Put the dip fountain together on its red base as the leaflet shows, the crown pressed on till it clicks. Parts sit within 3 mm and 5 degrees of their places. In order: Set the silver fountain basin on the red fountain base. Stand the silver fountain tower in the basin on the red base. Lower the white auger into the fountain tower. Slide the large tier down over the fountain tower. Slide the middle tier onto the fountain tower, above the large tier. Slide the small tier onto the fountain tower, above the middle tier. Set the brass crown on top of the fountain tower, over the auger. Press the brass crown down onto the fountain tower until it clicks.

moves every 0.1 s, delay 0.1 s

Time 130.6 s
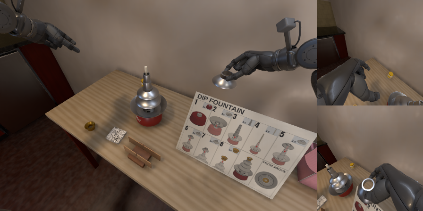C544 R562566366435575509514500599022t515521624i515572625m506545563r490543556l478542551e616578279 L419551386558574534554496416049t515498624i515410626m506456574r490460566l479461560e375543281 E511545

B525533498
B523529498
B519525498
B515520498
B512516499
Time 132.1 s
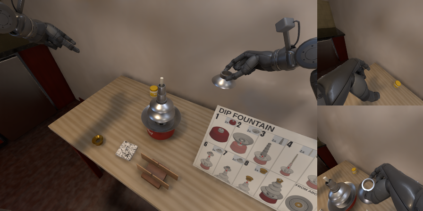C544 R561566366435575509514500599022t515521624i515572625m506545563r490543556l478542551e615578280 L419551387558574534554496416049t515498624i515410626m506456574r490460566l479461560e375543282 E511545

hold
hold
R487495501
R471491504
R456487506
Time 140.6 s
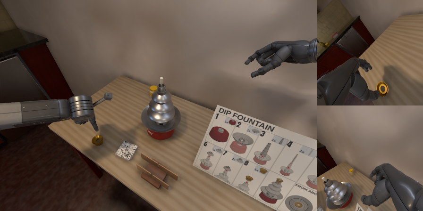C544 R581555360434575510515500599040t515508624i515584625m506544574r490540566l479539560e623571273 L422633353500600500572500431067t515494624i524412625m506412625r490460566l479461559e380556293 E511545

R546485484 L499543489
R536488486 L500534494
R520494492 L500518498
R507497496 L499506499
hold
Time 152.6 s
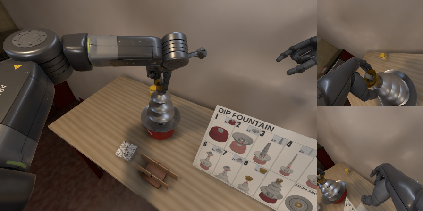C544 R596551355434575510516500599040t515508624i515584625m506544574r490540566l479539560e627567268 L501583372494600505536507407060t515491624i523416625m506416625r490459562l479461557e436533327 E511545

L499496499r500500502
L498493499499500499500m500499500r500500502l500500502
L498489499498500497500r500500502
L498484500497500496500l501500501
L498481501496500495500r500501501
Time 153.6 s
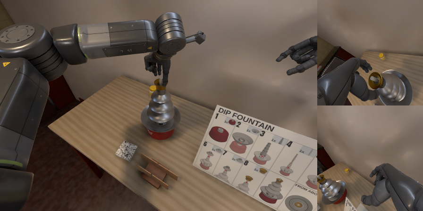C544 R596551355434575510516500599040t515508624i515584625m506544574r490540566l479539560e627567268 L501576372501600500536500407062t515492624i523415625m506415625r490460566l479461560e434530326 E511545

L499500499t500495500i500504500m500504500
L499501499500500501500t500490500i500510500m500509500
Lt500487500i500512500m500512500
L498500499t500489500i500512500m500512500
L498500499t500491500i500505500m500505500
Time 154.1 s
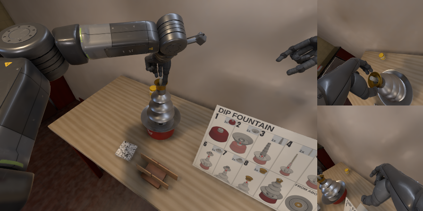C544 R596551355434575510516500599040t515508624i515584625m506544574r490540566l479539560e627567268 L501576372500600500536500407038t515480624i523427625m506426625r490460566l479461560e434530326 E511545

Lt500498500i500505500m500505500
L499500499t500498500m500503500
Lm500502500
L499500499t501489498i500506499m500505499r500500498l500500498
Lt500499500i500501500m500501500r500499500l500500501
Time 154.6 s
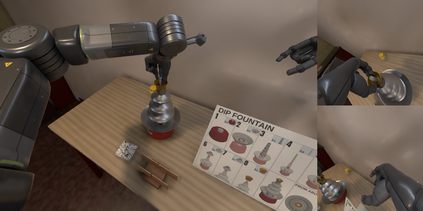C544 R596551355434575510516500599040t515508624i515584625m506544574r490540566l479539560e627567268 L501577372500600500536500407030t515476624i523432625m506431625r490460566l479461560e434531326 E511545

Lt501490498i500505499m500506499r500500499l500500499
Lt499504501i500497501m500498501r500500501l500500501
Li500498500
hold
Lm500499500
L498501499
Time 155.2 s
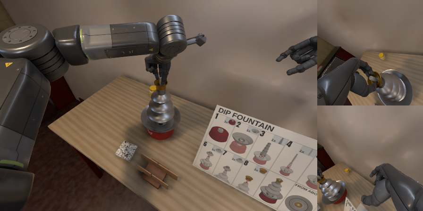C544 R596551355434575510516500599040t515508624i515584625m506544574r490540566l479539560e627567268 L501577372500600500536500407027t515474624i523432625m506432626r490460566l479461560e434531326 E511545

L498504499
L499506499
L499506499
L499508499
L498510499t501500500
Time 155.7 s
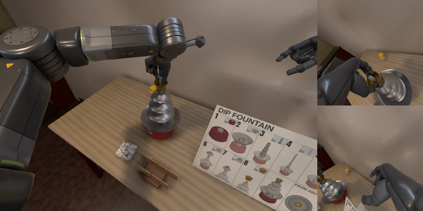C544 R596550355434575510516500599040t515508624i515584625m506544574r490540566l479539560e627567268 L501578373500600500536500407027t514474624i523432625m506433625r490460566l479461560e434531327 E511545

L498512500t501500500
L498513500
L498514500m500498501
L498514500i500499501
Lt501497500i500501500m500501500
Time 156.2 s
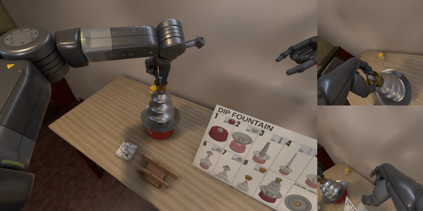C544 R596550356434575510516500599040t515508624i515584625m506544574r490540566l479539560e627568269 L501578373501600501536500407026t514474624i523433625m506433625r490460566l479461560e434532327 E511545

Lt501491498i500504499m500504499r500500498l500500498
Lt502486497i499506498m500506498r500500497l501500497
Lt502488498m500504499
L497514502t501492499i500502500r500500497l501499497
L496515502t501505502i501495501m500494502r500500502l500500502
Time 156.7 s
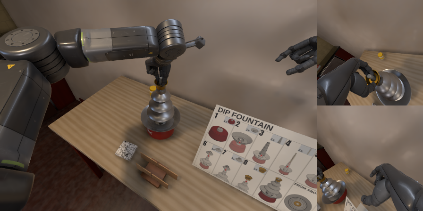C544 R596550356434575510516500599040t515508624i515584625m506544574r490540566l479539560e627567269 L502579373501600500535500406019t514471623i523436624m506437624r490460563l479461556e433532328 E511545

L496517502t501505502m500493502r500500502l500500502
L496518503t501506502i501494501m500492502r500499503l500501503
L497519503m500491502r500500502
L497521503t501507502m500490503l500500501
L496523503m500490503
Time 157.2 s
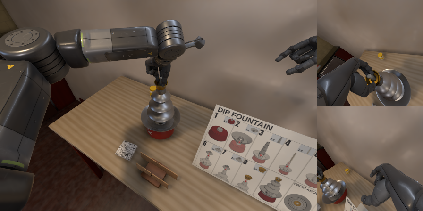C544 R596550356434575511516500599040t515508624i515584625m506544574r490540566l479539560e627568270 L502579373501600501535500407021t514471623i523435625m506436624r490460566l479461559e433532328 E511545

L496524503t502508503i501494502m500490504
Lt502509503m500489504
Li501493502m500488504
Lt502511503
Lt502512503m500488503
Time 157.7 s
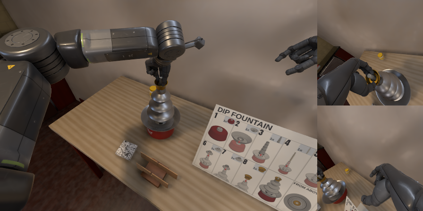C544 R596550356434575511516500599040t515508624i515584625m506544574r490540566l479539560e626568270 L502579374502600501535500406021t515470624i524433626m506434625r490460566l479461560e433533329 E511545

Lt501513503
Lt501515502i501494500m500487503
hold
Lt501517502
L499501503500500500500t501517503m500486504
Lt501518503i501493501
Lt500508501i500499500
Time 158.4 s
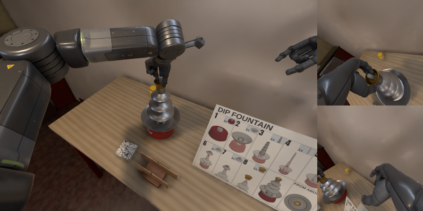C544 R596551356434575510516500599040t515508624i515584625m506544574r490540566l479539560e627567268 L502579373502600500536500407044t516485626i524427626m506423628r490460566l479461560e433532327 E511545

Lt499493499i499504500m500498500
Lt499489498m500501499
Li500504500m500502499
Lt500495499m500505498
Lm500507499
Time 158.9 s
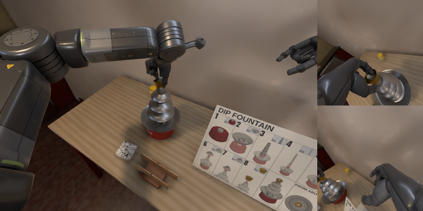C544 R596550355434575510516500599040t515508624i515584625m506544574r490540566l479539560e627567268 L502579373502600501535500407032t515476624i524432626m506425627r490460566l479461560e433532326 E511545

Lm500507499
Lt500499500
Lt500501500i500499500m500501499
L499498498499500500500t500506500i500493500m500494500
L500498498499500501500t500507500i500492500m500493500
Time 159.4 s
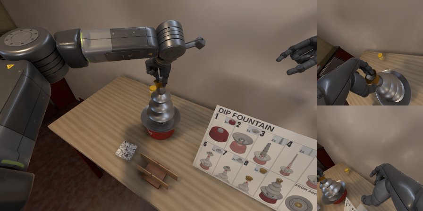C544 R596550355434575510516500599040t515508624i515584625m506544574r490540566l479539560e627567268 L502579372502600500536500407031t515476624i524431626m506430625r490460566l479461560e434532326 E511545

L500498497
L499499497500500501500
L499498497
L499498496
L498496497
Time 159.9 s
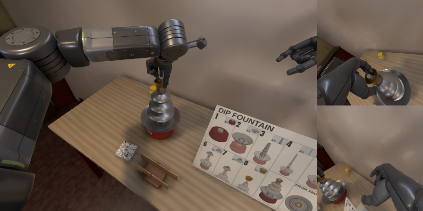C544 R596551355434575510516500599040t515508624i515584625m506544574r490540566l479539560e627567268 L502579371500600500535500407042t515482624i524425626m506425626r490460566l479461560e434531326 E511545

L497494498
L497491499
L498491499
L499493499
hold
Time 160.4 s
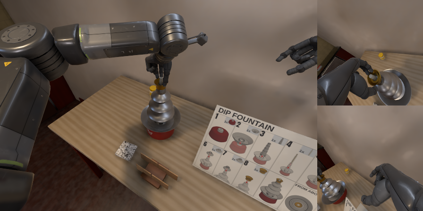C544 R596551355434575510516500599040t515508624i515584625m506544574r490540566l479539560e627567268 L502575371500600500536500407042t515482624i524424626m506425626r490460566l479461560e434530326 E511545

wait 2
L498499501t500496500i500504500m500504500
L497499502t500490500i500510500m500510500
L497500503t500497500i500502500m500502500
L497501503t501488498i499506499m500506498r500500498l500500499
L497502503t500498500i500505500m500504500r500499500l501500500
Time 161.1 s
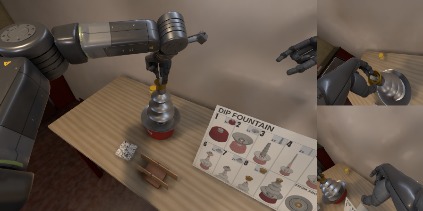C544 R596551355434575510516500599040t515508624i515584625m506544574r490540566l479539560e627567268 L502575372500600500535500407030t515476624i524430626m506430626r490460566l479461559e434530326 E511545

L497502503t500497500i500506500m500505500
L498502501t499499501i500504500m500504501r500500501l500500501
L498502500t500496499i499503499m500502499
Lt501485496i499508498m500507497r500500498l500500498
Lt500499500i500501500m500501500r499500500l501500500
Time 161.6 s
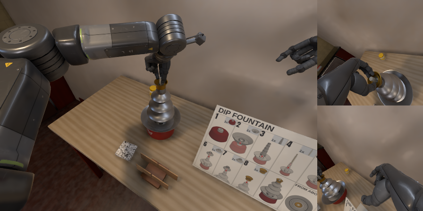C544 R596551355434575510516500599040t515508624i515584625m506544574r490540566l479539560e627567268 L501577373500600500536500407017t515469624i523437625m506437625r490460566l479461560e434531326 E511545

L499499499t500492498i500504499m500505499r500500498l500500499
Lt499507502i501497501m500497502r500500501l500500501
Lt500505502i500497501m500498501
L499501499i500497501
L499503499
